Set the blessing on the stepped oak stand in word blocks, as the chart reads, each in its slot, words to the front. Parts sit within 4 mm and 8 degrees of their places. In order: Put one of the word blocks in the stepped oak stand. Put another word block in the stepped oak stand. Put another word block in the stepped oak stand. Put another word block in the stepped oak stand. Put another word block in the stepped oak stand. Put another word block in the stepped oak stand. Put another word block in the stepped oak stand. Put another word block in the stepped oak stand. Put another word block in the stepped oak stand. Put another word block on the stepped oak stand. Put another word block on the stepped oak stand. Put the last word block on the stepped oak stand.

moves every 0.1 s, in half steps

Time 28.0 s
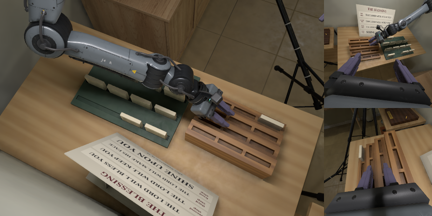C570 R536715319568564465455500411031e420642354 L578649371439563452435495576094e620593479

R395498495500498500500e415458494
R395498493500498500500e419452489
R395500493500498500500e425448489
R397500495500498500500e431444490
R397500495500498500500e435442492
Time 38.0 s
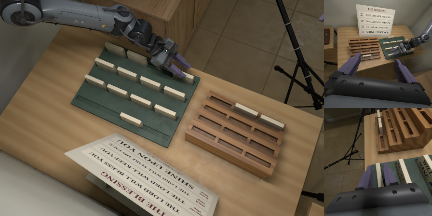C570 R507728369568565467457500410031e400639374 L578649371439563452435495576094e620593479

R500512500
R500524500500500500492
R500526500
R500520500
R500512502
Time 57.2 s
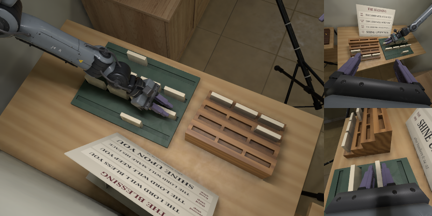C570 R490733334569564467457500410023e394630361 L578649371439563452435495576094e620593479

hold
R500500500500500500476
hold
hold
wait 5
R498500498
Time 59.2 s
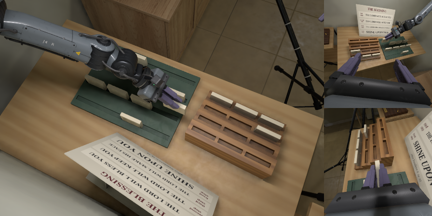C570 R501711331569564466456500410012e389623355 L578649371439563452435495576094e620593479

R597482482500504500500
R599494481
R599502481502502500500
R599504479
R599504479500502500500
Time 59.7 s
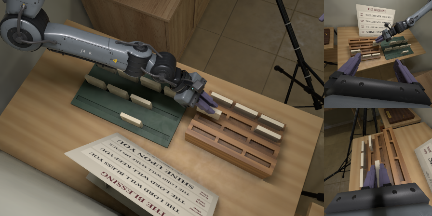C570 R529710326568564465454500411012e407637356 L578649371439563452435495576094e620593479

R597506482500502500500
R595508484500502500500
R589516484
R577524485
R548532491
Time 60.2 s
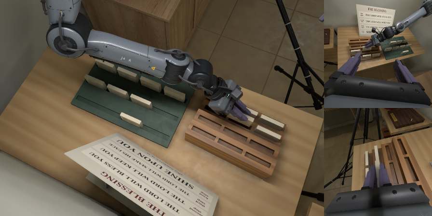C570 R553715321568564464453500412012e431646356 L579648371439563452435495576094e620593479

R518532497e531508512
R500520500
R498506500
hold
R500500500
R500502500
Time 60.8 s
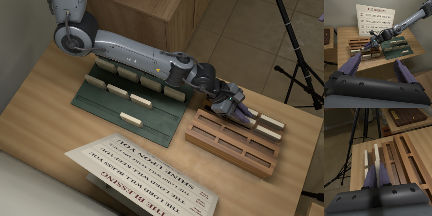C570 R554719321568564464453500412012e436647357 L578649371439563452435495576094e620593479

R500506500
R500510500
R500510502
R500510500
R498512500
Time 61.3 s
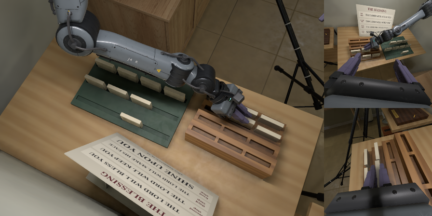C570 R554721321568564464453500412012e437648358 L578649371439563452435495576094e620593479

R498514500
R500516500
R500514500
R500508500
hold
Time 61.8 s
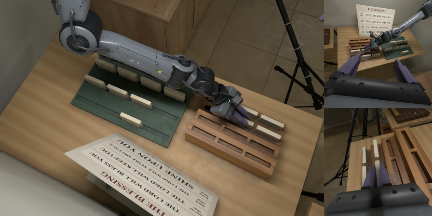C570 R554725321568564464453500412012e438648358 L578649371439563452435495576094e620593479

hold
hold
R500500500500500500519
hold
hold
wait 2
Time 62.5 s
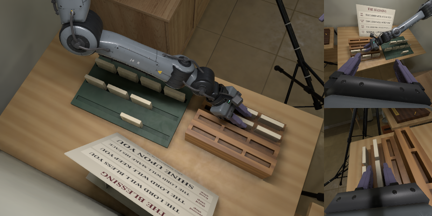C570 R554725321568564464453500412031e438648358 L578649371439563452435495576094e620593479

hold
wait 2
R494480502
R484462507
R457464521
R432476535
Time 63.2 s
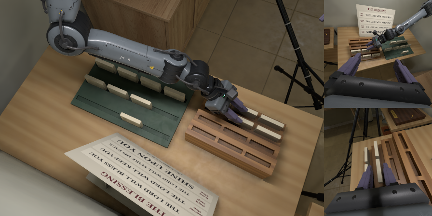C570 R548718324568564464453500412031e431647357 L579648371439563452435495576094e620593479

R417490544e417484515
R415498546500498502500e419480517
R413502546e423474515
R411504544500498500500e427470513
R411508546502498502500e431468513
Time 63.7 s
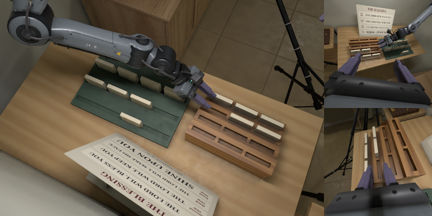C570 R523718337567565465454500411031e409640361 L578649371439563452435495576094e620593479

R413508546502498502500
R413506546500498500500
R413506546500496502500
R413506546
R413506544
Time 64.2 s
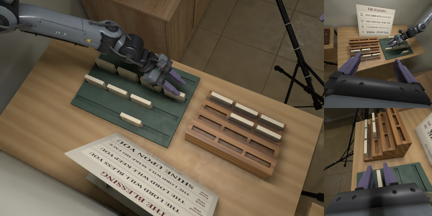C570 R499719350567567467456500410031e392630363 L578648371439563452435495576094e620593479

R413510548500498500500
R415512546
R420518539
R430524535
R457530523
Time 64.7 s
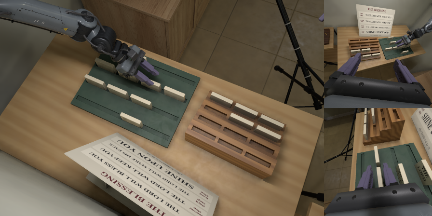C570 R477724361567567468457500410031e383621367 L578649371438563452435495576094e620593479

R483532509
R498520502
R500506502500500502500
hold
R500500500
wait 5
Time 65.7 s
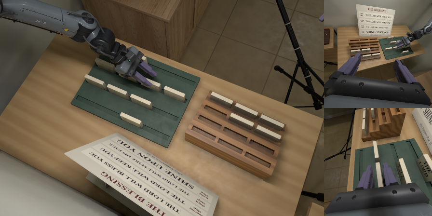C570 R476728362567567468457500410031e384623369 L578649371439563452435495576094e620593479

R502512500
R502524500500500500492
R502526502
R500520500
R500512500
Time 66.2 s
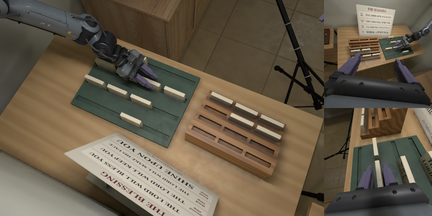C570 R476733362567567468457500410024e386626371 L578649371439563452435495576094e620593479

hold
hold
R500500500500500500476
hold
hold
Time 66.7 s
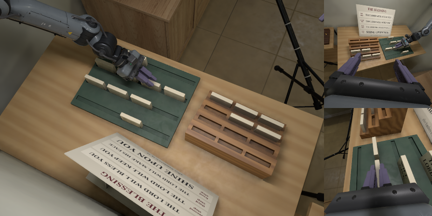C570 R476733362567567468457500410012e386626371 L578649371439563452435495576094e620593479

hold
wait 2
R500478500
R500452500
R502430496
R512416493
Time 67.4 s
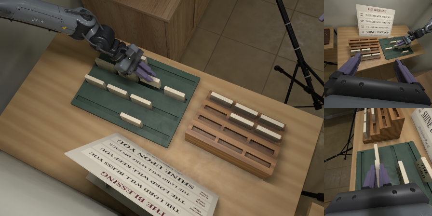C570 R477721361567568468457500410012e382621367 L578649371438563452435495576094e620593479

R537424482500502500500
R564442468
R581464459500502498500
R587484454500502498500
R589496454500502500500
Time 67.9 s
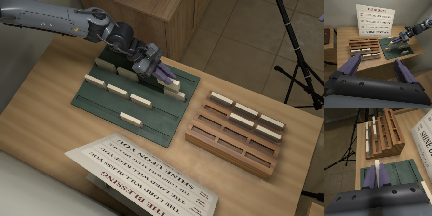C570 R496710351566567467455500411012e385622362 L578649371439563452435495576094e620593479

R589502456500502500500
R587504454500504500500
R589502454
R589504454500502500500e566548500
R587510454
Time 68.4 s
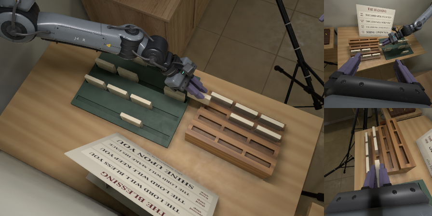C570 R521712338565567465453500412012e402636361 L578648371439563452435495576094e620593479

R579518459
R570524463
R543530479
R516532493
R500520498
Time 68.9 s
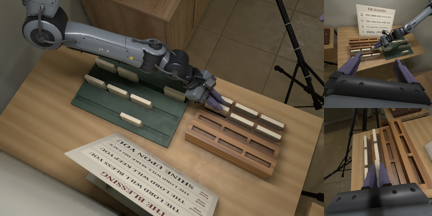C570 R534719332565567465453500412012e417644360 L578649371439563452435495576094e620593479

hold
R500500500
hold
hold
R498506500
R498512500
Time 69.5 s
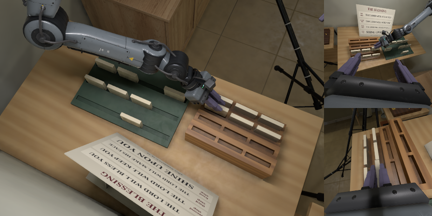C570 R534720332565567465453500412012e417644360 L578649371439563452435495576094e620593479

R500512500
R502510500
R500512500
R498514500
R498514500
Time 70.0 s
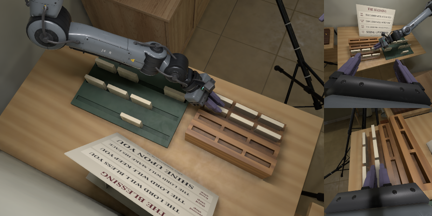C570 R534724332565567465453500412012e419645361 L578649371439563452435495576094e620593479

R500514500
hold
R500502500
hold
hold
R500500500500500500519
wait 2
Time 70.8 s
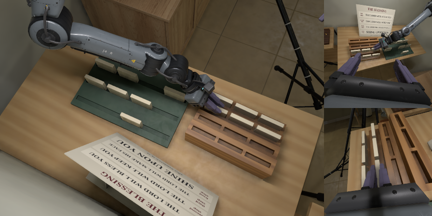C570 R534725332565567465453500412016e419645361 L578649371439563452435495576094e620593479

hold
hold
hold
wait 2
R494480502
R484462507
